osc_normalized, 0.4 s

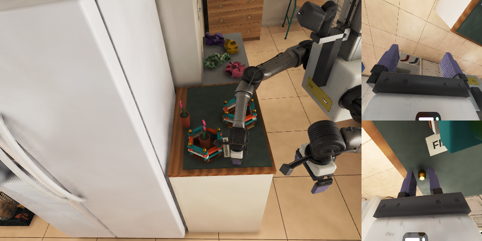R 552 165 34, 0 0 -100, -37 -93 0, 30. L 429 475 347, 0 0 -100, 0 -100 0, 94. Base. Camera 778 807 1036, 1 -70 -71, -98 15 -15

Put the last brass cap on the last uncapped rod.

[-0.003, -0.003, -0.040, 0.000, 0.000, 0.000, 0.37, 0.000, 0.000, 0.000, 0.000, 0.000, 0.000, -1.00, 0.000, 0.000, 0.000]
